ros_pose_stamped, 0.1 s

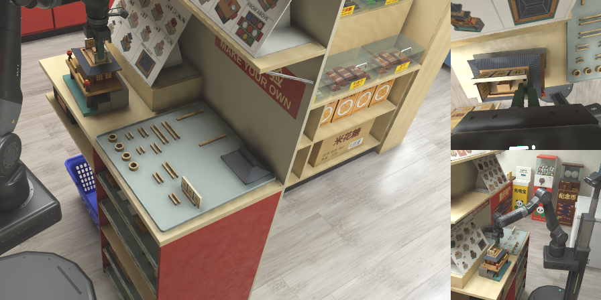R 554 215 200, 0 0 -100, -26 -96 0, 7. Base. Camera -240 -1009 1179, 57 44 -69, 70 -70 12
pose: {position: {x: 0.5536, y: 0.2150, z: 0.2004}, orientation: {x: -0.991, y: 0.133, z: 0.000, w: 0.002}}
gripper: {position: 0.0068}
base: {forward: 0.0000, left: 0.0000, turn_left: 0.000}

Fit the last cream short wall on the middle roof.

pose: {position: {x: 0.5536, y: 0.2151, z: 0.2007}, orientation: {x: -0.991, y: 0.133, z: 0.000, w: 0.002}}
gripper: {position: 0.0218}
